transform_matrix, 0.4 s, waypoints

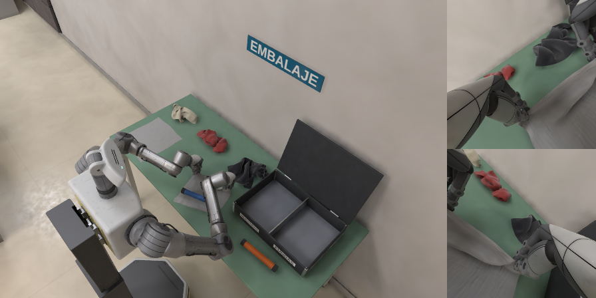R 662 -32 57, -1 0 -100, 95 30 -1, 0, tips 17 41 134, 26 53 135, 6 53 135, -11 51 131. L 612 167 57, -1 0 -100, -98 -18 1, 0, tips 17 -43 135, 26 -54 136, 6 -53 136, -11 -51 131. Base. Camera -128 -791 1603, 47 47 -75, 73 -69 2
right matrix: -0.297 0.955 -0.005 0.662 0.955 0.297 -0.001 -0.032 0.001 -0.005 -1.000 0.057; gripper: 0.000; thumb: 0.017 0.041 0.134; index: 0.026 0.053 0.135; middle: 0.006 0.053 0.135; ring: -0.011 0.051 0.131
left matrix: 0.180 -0.984 -0.012 0.612 -0.984 -0.181 0.003 0.167 -0.005 0.011 -1.000 0.057; gripper: 0.000; thumb: 0.017 -0.043 0.135; index: 0.026 -0.054 0.136; middle: 0.006 -0.053 0.136; ring: -0.011 -0.051 0.131
base: 0.000 0.000 0.000

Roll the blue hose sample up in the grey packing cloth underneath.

right matrix: -0.252 0.968 0.000 0.681 0.968 0.252 -0.001 -0.030 -0.001 -0.001 -1.000 0.041; thumb: 0.020 0.070 0.121; index: 0.020 0.037 0.128; middle: 0.006 0.044 0.131
left matrix: 0.134 -0.991 -0.001 0.639 -0.991 -0.134 0.005 0.172 -0.005 0.001 -1.000 0.041; thumb: 0.021 -0.075 0.121; index: 0.020 -0.036 0.127; middle: 0.005 -0.042 0.130
